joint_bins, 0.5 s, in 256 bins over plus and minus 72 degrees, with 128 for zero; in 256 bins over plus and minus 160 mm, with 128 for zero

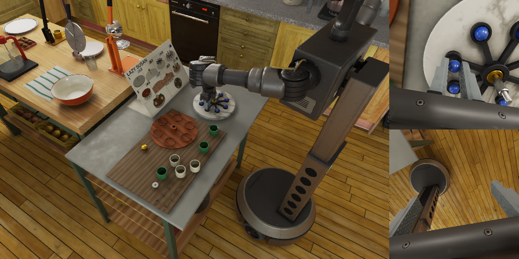R joints 3 136 19 129 -69 47 145, 323 -418 500, 0 0 -100, 0 -100 0, 110. L joints 80 20 -109 83 -66 -7 -11, 534 176 58, 0 0 -100, 27 -96 0, 18. Torso joints 871. Base. Camera -201 1068 1138, 46 -49 -75, -73 -68 0

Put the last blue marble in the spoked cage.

128 128 128 128 128 128 128 255 126 127 127 125 130 127 126 70 128 128 128 128
